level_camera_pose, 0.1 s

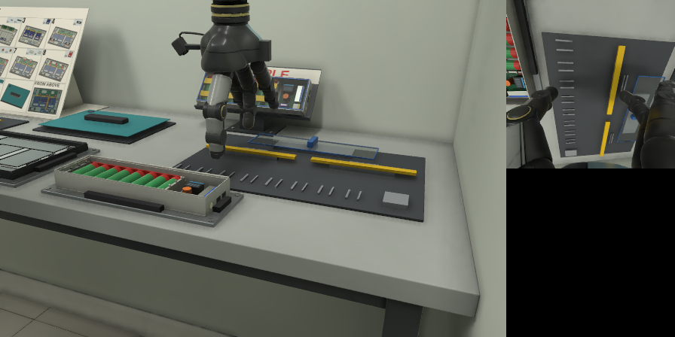R -28 194 731, 4 99 10, 35 -10 93, 112, tips 0 -72 177, 30 119 162, 0 63 178, -30 125 157. Base. Camera 269, 1 34 94, 100 -2 0
R493549433504599510535490593112t500500500i500500500m500500500r500500500 B500500500

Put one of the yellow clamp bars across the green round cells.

R494550436504599510535490593095t500508499i500505495m500489499
